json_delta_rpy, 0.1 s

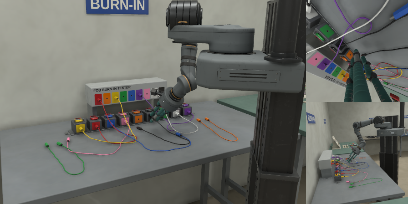R 379 -393 66, 56 -45 -70, -55 43 -72, 28. Base. Camera 113 973 526, 19 -95 -26, -98 -20 0

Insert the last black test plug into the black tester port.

{"arm": {"position": {"x": 3.0, "y": 4.4, "z": -7.1}, "rotation": {"roll": 0.0, "pitch": 0.0, "yaw": 1.0}}}
